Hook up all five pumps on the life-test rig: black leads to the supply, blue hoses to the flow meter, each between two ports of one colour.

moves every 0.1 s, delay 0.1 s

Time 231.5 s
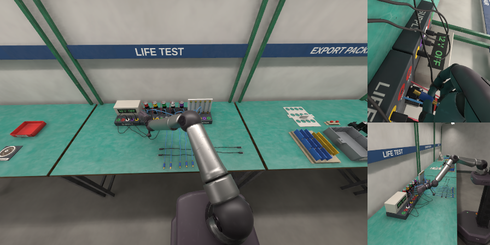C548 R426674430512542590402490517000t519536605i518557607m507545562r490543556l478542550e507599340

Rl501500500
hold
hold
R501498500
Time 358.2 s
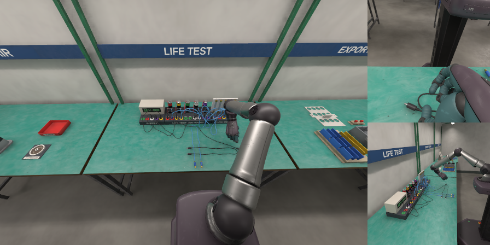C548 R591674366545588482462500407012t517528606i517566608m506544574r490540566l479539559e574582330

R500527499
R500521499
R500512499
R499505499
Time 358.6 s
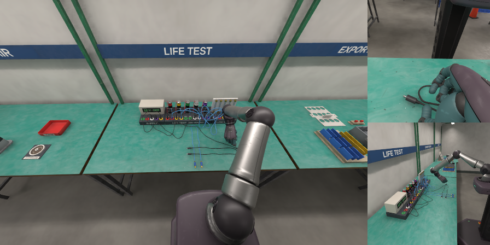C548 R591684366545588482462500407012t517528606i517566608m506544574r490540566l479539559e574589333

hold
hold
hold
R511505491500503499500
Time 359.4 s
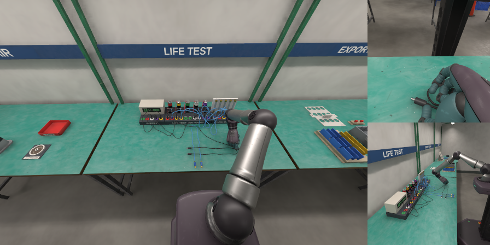C548 R596691362544587479458500409012t517528606i517566608m506544574r490540566l479539559e577591332

R503523497500501500500
R501513498
R500506499
R500505500t500504500i499502502
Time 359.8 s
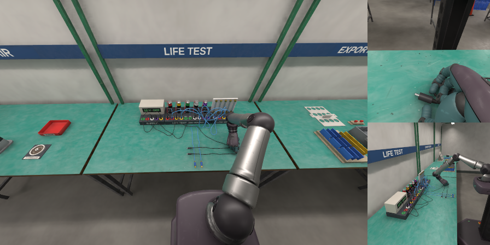C548 R597698361544587478457499410011t517528606i518565606m506544574r490540566l479539559e579597333

hold
hold
Rt500503500
hold
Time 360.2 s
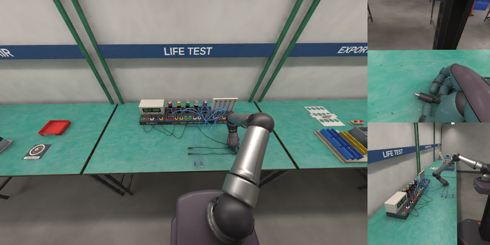C548 R597698361544587478457499410008t518531606i518566606m506544574r490540566l479539559e578597333

Rt500499500
Rt500501499i500498501m500500499r500500499
Rt501506497i501493499m501500497r500500497l500500497
Rt501511494i502489496l501500497
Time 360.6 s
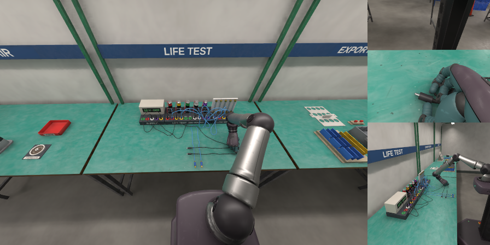C548 R597698361543587478457499410007t518533606i518565606m506544574r490540566l479539559e578597334

Rt501511495i501489497m500500497r500500497
Ri501490497m500500497r500500497l501501498
Rm500500497l501500498
Rt501506497i502490497m500500497r500500497l500500498
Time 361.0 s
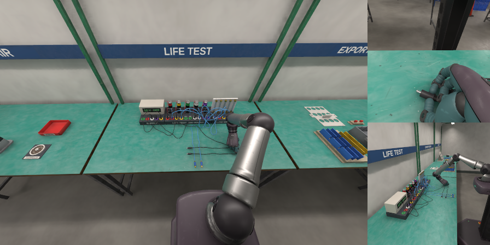C548 R597698361543587478457499410000t518539603i518563605m506544569r490540562l479540556e579597334

Rt501506497i502489497m500500497r500500497l500500498
Rt501507496m500500497l500500498
Ri501488497m500500497r500501497l500501498
Rm500500497l500501498
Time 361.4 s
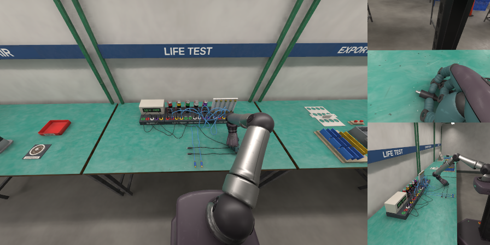C548 R597698361543587478457499410000t518540604i520563605m506544566r491540559l479540553e579597334

Rm500501498
R502500501m500501498r499501499l500501499
R502494501t501508496i501488496l500501499
R502484501r499501499
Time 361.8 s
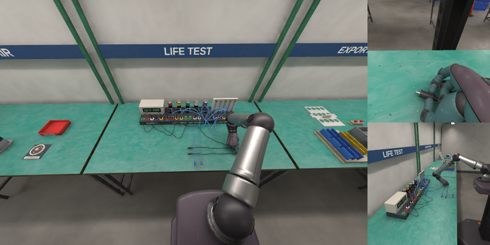C548 R597697361543587478457499410000t518540604i519563606m506545563r490541557l478541551e579597333

R502472501i501487494r500502499
R500460499t501510494
R500452498i502488494
R500458498t501511494
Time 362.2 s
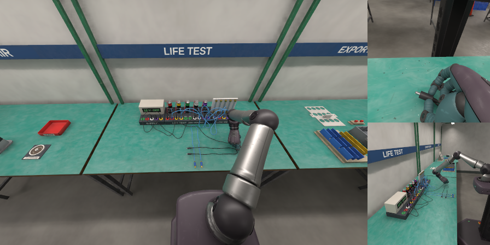C548 R597688361544587479457500410000t518538605i518560607m506545563r490543556l478542551e578591331

R500474499
hold
hold
R499499499
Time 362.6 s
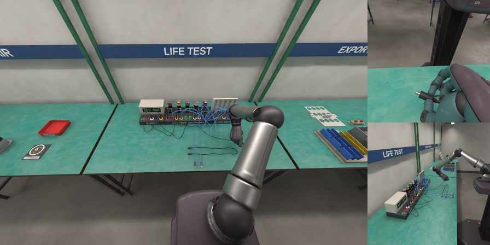C548 R597679361544587479457500410000t518538605i519560607m506545563r490543556l478542551e577583328

hold
hold
hold
R488492503503505505500
R474485507506510511500
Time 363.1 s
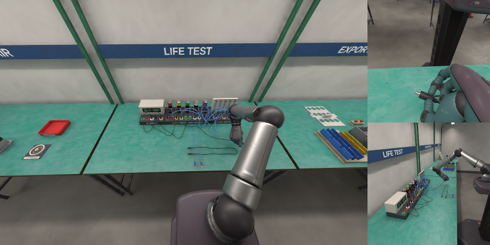C548 R597679361544588479457500410000t518538605i518560607m506545563r490543556l478542551e577583328

R461480511509513514500
R453481512510514515500e508488488
R447483513510514515500
R442485513510514515500
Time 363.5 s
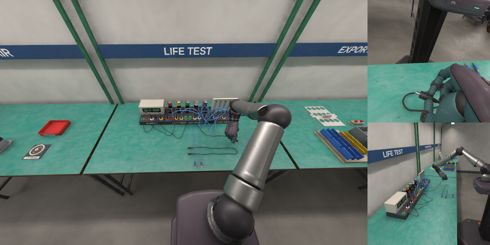C548 R583673365526595483444501417000t518538605i519560607m506545563r490543556l478542551e579579325

R439487513511514514500
R437489513511513513500
R437490513511513512500
R436492513511512512500
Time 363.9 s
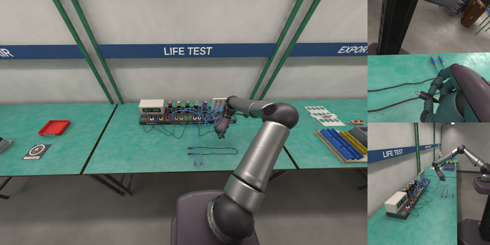C548 R561669371509599493431501427000t518538605i519560607m506545563r490543556l478542551e580575322

R436493513511512511500
R436495513511511510500
R436496513511511509500
R436497514512511509500
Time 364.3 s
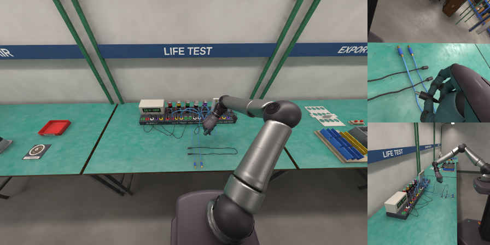C548 R539667376496600505422501438000t518538605i519560607m506545563r490543556l478542551e578571320

R435497514512511508500
R435498514512511508500
R435499514512511508500
R435500515512510507500
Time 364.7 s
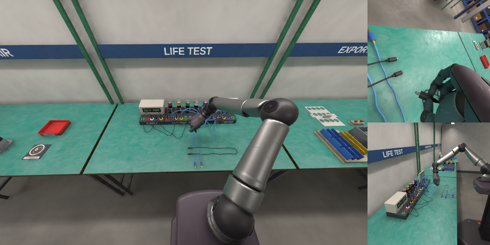C548 R516666383489597520414501449000t518538605i519560607m506545563r490543556l478542551e575570321

R436500515513510507500
R435501516513511506500
R436502516514511506500
R435502517514511505500
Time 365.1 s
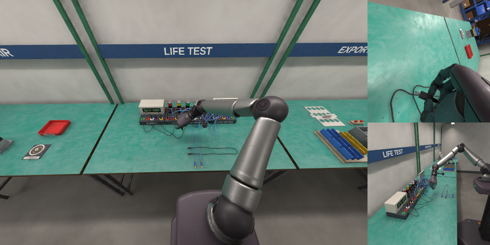C548 R493666389486592535408501461000t518538605i519560607m506545563r490543556l478542551e570570324

R436503518514511505500
R436503519514511505500
R437504521515512505500
R437505522516512504500
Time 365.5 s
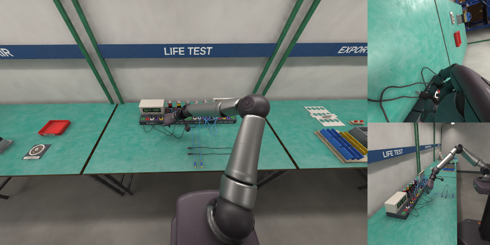C548 R471667397487585551404501473000t518538605i519560607m506545563r490543556l478542551e560572330

R437506523517512503500
R438507524518513503500
R440507527519514502500
R443508529519514502500e426517505
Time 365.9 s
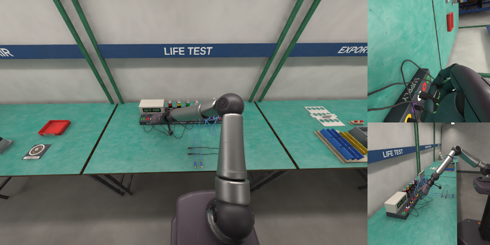C548 R450669406493573568401501489000t518538605i519560607m506545563r490543556l478542551e542575336

R448508531520514501500e425522501
R454510532520514500500e428528498
R462510533520514499500e431533495
R470510533519514498500e439537493
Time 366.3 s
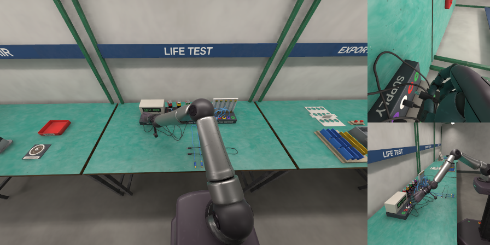C548 R433672419506556583400501506000t518538605i519560607m506545563r490543556l478542551e517582337

R480509531514510498500
R488507527509506498500
R495504519
hold
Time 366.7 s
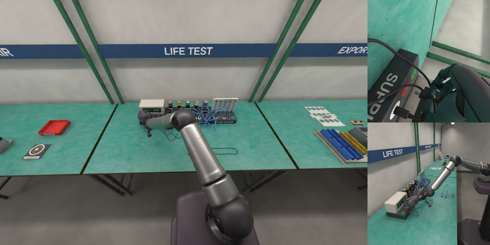C548 R427675430517543589402502518000t518538605i519560607m506545563r490543556l478542551e500593336

hold
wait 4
R502498500
hold
hold
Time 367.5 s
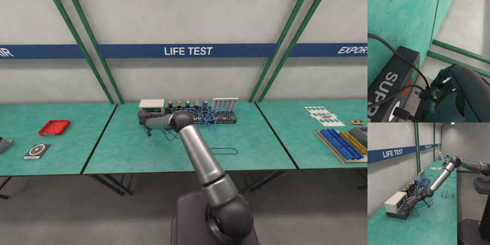C548 R426675431517542589402502518000t518538605i519560607m506545563r490543556l478542551e498596336

R502499499
hold
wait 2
R500504498
R500509497501500500500
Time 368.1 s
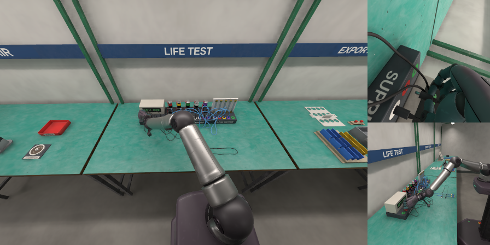C548 R427675431517542589402502518000t518538605i519560607m506545563r490543556l478542551e499595336

R500511497
R500509498
R501506499
R501505499
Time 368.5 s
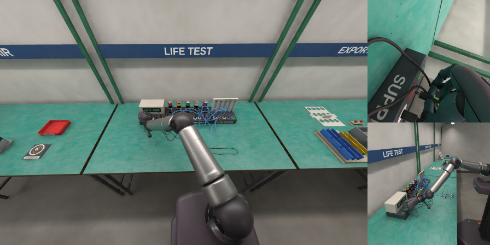C548 R426679431517542589402502518000t518538605i519560607m506545563r490543556l478542551e498598336

hold
R501502499
R501502498
hold
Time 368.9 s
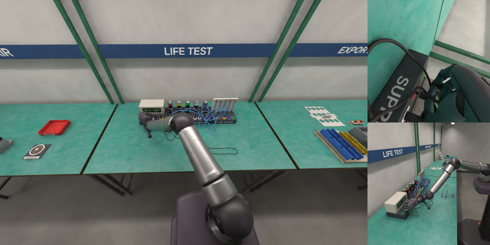C548 R426680431517542589402502518000t518538605i518560607m506545563r490543556l478542551e498599336

R501502499
R501503500
hold
R501503498
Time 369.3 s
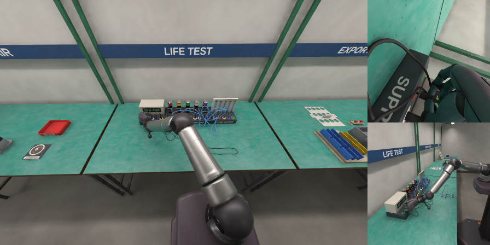C548 R426680431517541589402501518000t517538605i518560607m506545563r490543556l478542551e498600337

R501503498500500500500
hold
hold
hold
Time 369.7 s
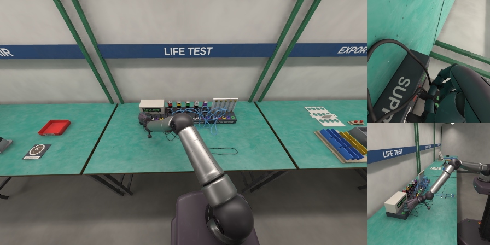C548 R426680431517541589402501518000t517538605i518560607m506545563r490543556l478542551e498600337

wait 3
R503503498
R504505498t504518489i504482489m500500501
R505508497t505524483i505477484
R505510498t505524482i506476483
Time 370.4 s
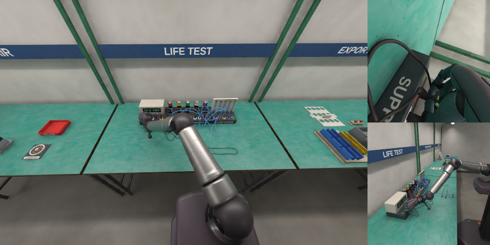C548 R426681431517541590402501518000t517538605i518560607m506545563r490543556l478542551e498600337

R504511499t505524482
R505513500i506475482m500500499
R508514498
R510514496i506474482
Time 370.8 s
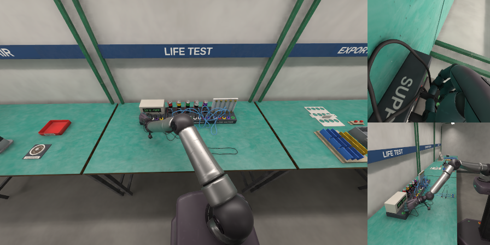C548 R427681432517541590402501518000t516540605i518561607m506545563r490543556l478542551e498601338

R508515493
R505515492
R501512495t506523482i507471480
R499513498
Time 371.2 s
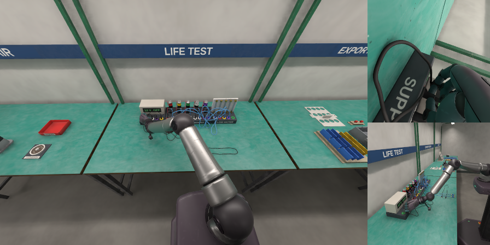C548 R428682431517541590402500519000t516542605i518563608m506545562r490543556l478542551e499601338

R502513502
R506513504
R510513502e508507505
R511512499
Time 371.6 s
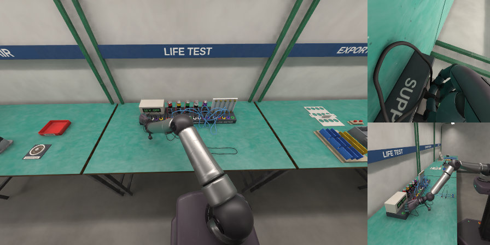C548 R426683431517541590402500518000t515542605i518563608m506545562r490543556l478542551e498602338

R505507498
R499502497t507521482i507471480
R497501497t506514489i505477486m500499503r500499502l500499501
R498501498t504499498i502490495m500498507r500499504l501498505
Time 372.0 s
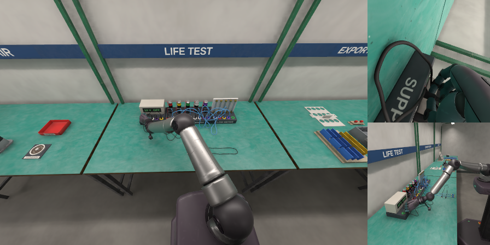C548 R427682431517541590402500518000t515542605i518563608m506545562r490543556l478542551e499601338

R500501498t502489502i500501499m500500508r500497507
Rt502487502i500504500m500501507r500498508l501498507
Rt501487502i499505500m500500506
Rt500494501i499504501
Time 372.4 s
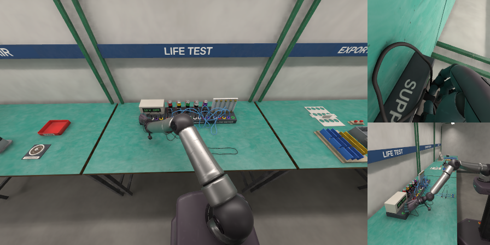C548 R427683430517542589402501518005t517533606i518563607m506544570r490540563l479539556e498601337

Rt500499500i500503500m500500502
Rm500500501r500500501
R499498500
R498497500i499501501
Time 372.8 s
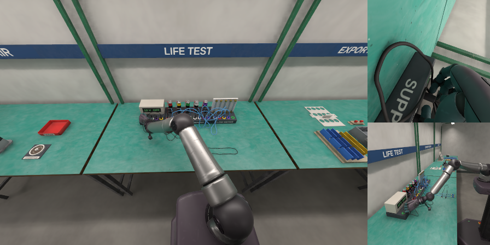C548 R427683430517541589402502518012t518528607i518567607m506544574r490540566l479539559e498601337

R497491499t499500500
R498487499
R499486499
R500489500i500499500
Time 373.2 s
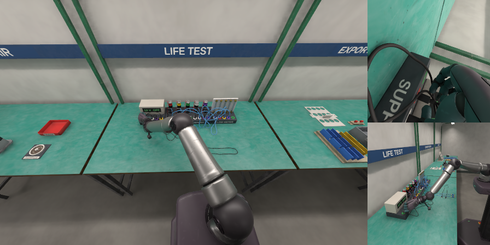C548 R426680430517542589402502518013t517528607i517567608m506544575r490540566l479539559e498600336

Ri500498500
hold
hold
hold
R501495490
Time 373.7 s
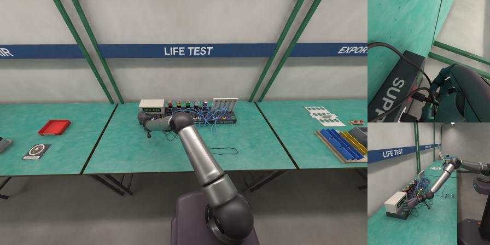C548 R425678430517542589402502518012t517528607i517566608m506543575r490540566l479539559e498598336

R502491480
R502485468
R502480461e506468491
R502475457
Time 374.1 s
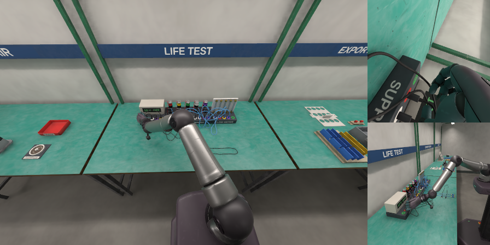C548 R425675423517541589402502518012t517528607i517566608m506543575r490540566l479539559e498593334

R502472456
R502470458
R501471462
R501479475
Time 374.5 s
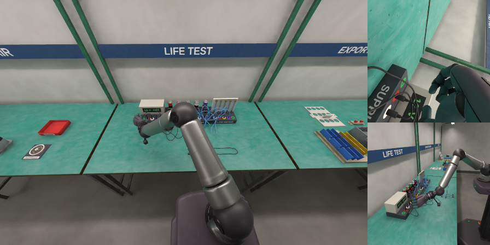C548 R426665408517541590402501518012t517528607i517566608m506543575r490540566l479539559e500580330

hold
R502497496
hold
hold
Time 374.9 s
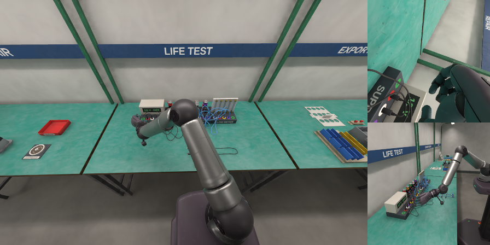C548 R426662404517541589402502518012t517528607i517566608m506543575r490540566l479539559e500574326

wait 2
R502499500
R505501501499501501500
R512504503497502503500
R521507505495503505500
R530511507492505507500
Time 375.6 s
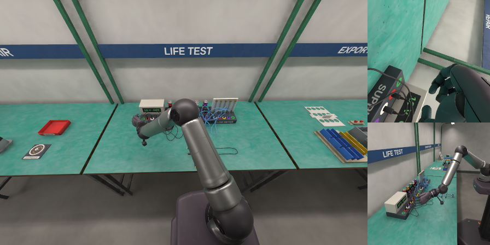C548 R427662404517543589402501519012t517528607i517566608m506543575r490540566l479539559e501574327

R540514508490507510500
R548518508487509512500
R556520507485510514500e539499513
R562522504483511516500e543498512
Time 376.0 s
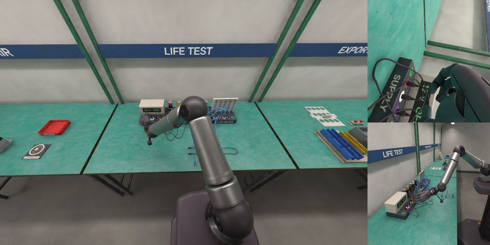C548 R439668407519554582404493527012t517528607i517566608m506543575r490540566l479539559e510574331

R567522500481513518500e548498510
R571523495480515520500e554498508
R573523489479517521500e558498505
R573521483478518522500e560498501
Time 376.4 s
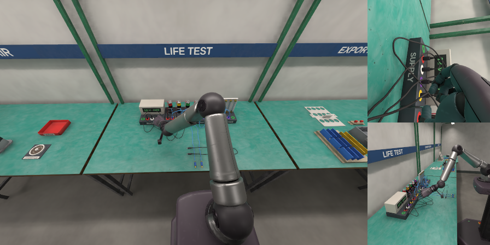C548 R462677406516574565412481544012t517528607i517566608m506543575r490540566l479539559e527573334

R571518477477519523500e562497496
R568515472477520524500e562497491
R565513467477521525500e561497487
R560510464477521525500e559497482
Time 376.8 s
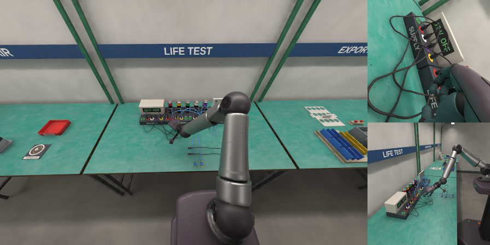C548 R486684398505591540431473568012t517528607i517566608m506543575r490540566l479539559e548572333

R554507461478521524500e557497479
R547504460479520523500e553497476
R541501460480520521500e548497474
R536499462482519520500e543498473
